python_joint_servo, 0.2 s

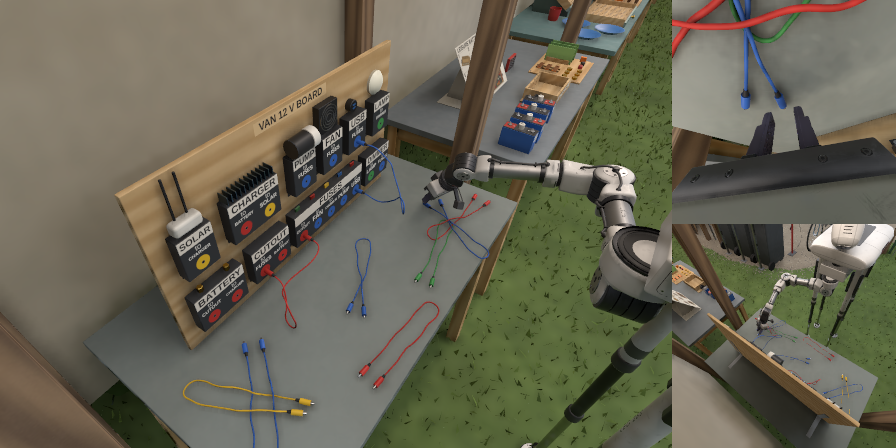R joints 80 89 -98 97 67 -60 44, 791 -321 47, 46 -18 -87, 35 94 -1, 28. Torso joints 669. Base. Camera 382 733 946, 45 -58 -68, -80 -60 -1
arm.servo_j([1.402, 1.550, -1.702, 1.689, 1.175, -1.046, 0.767])
arm.gripper.move(0.028)
torso.move(0.669)
base.move(0.000, 0.000, 0.000)

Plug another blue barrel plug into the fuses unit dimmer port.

arm.servo_j([1.401, 1.534, -1.725, 1.661, 1.187, -0.997, 0.700])
torso.move(0.664)
